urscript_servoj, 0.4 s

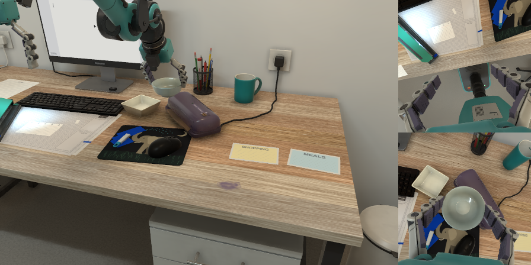R joints 6 53 131 3 61 -7, 780 -250 151, 48 -1 -88, 0 -100 1, 96. L joints -15 20 126 0 90 15, 503 56 263, 0 0 -100, 0 -100 0, 116. Torso joints 182. Camera -147 -625 520, 84 25 -49, 28 -96 -1
servoj([0.1102, 0.9191, 2.2913, 0.0512, 1.0649, -0.1236]) # right
rq_move(43) # right
servoj([-0.2553, 0.3445, 2.1957, -0.0027, 1.5685, 0.2552]) # left
rq_move(0) # left
set_torso([0.182])

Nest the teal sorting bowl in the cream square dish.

servoj([-0.0470, 1.0724, 2.1851, -0.0325, 1.0593, 0.0540]) # right
rq_move(64) # right
servoj([-0.2548, 0.3441, 2.1958, -0.0018, 1.5687, 0.2548]) # left
